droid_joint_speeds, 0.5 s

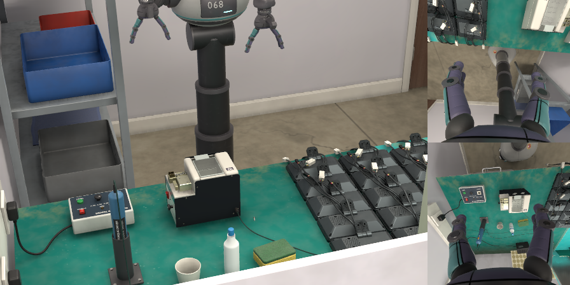R joints 165 -17 -27 118 27 -57 -129, 274 -238 1242, 2 0 -100, -1 100 -1, 83, tips 0 -50 96, 8 49 97, -8 49 97. L joints 127 23 60 104 121 71 -24, 318 72 1189, 0 0 -100, 0 -100 0, 83, tips 0 50 96, 8 -49 97, -8 -49 97. Torso joints 510. Camera 2035 -517 1912, -84 21 -49, 26 96 -3

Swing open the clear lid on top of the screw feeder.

[-0.05, 0.14, 0.29, 0.15, 0.15, 0.79, -0.11, 0.00, 0.000, 0.000, 0.000, 0.000, 0.000, 0.000, 0.000, 0.000, 0.000, 0.00, 0.00, 0.00, 0.00, 0.00, 0.00, 0.00, 0.00, 0.000, 0.000, 0.000, 0.000, 0.000, 0.000, 0.000, 0.000, 0.000, 0.000]
